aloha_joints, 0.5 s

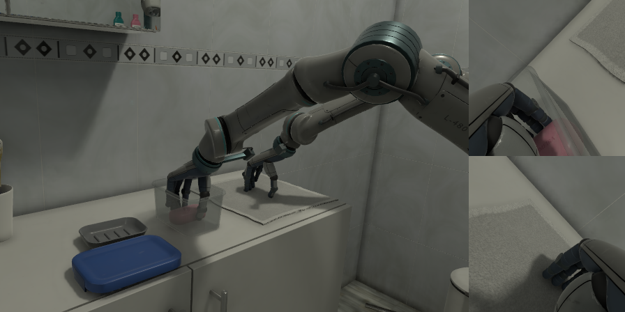R joints 122 -7 27 66 -48 -36 63, 692 10 816, 0 -1 -100, 100 7 0, 62, tips 15 9 122, 21 86 123, 4 86 123, -12 85 119, -28 87 105. L joints 129 24 14 76 -32 -25 10, 697 276 830, 1 7 -100, -99 15 0, 50, tips 15 -14 122, 21 -77 123, 4 -79 123, -12 -76 120, -28 -75 108. Torso joints 676. Camera 107 865 1167, 60 -76 -24, -77 -63 6
[2.258, 0.420, 0.248, 1.321, -0.564, -0.436, 0.178, 0.53, 0.015, -0.014, 0.122, 0.021, -0.077, 0.123, 0.004, -0.079, 0.123, -0.012, -0.076, 0.120, -0.028, -0.075, 0.108, 2.123, -0.114, 0.473, 1.157, -0.841, -0.625, 1.097, 0.66, 0.015, 0.009, 0.122, 0.021, 0.086, 0.123, 0.004, 0.086, 0.123, -0.012, 0.085, 0.119, -0.028, 0.087, 0.105, 0.676]

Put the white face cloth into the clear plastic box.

[2.328, 0.432, 0.201, 1.427, -0.599, -0.387, 0.198, 0.75, 0.015, -0.005, 0.122, 0.021, -0.090, 0.122, 0.004, -0.089, 0.123, -0.013, -0.091, 0.120, -0.028, -0.085, 0.106, 2.120, -0.101, 0.487, 1.163, -0.870, -0.630, 1.112, 0.52, 0.016, 0.014, 0.122, 0.021, 0.077, 0.123, 0.004, 0.077, 0.123, -0.012, 0.076, 0.119, -0.028, 0.088, 0.105, 0.675]
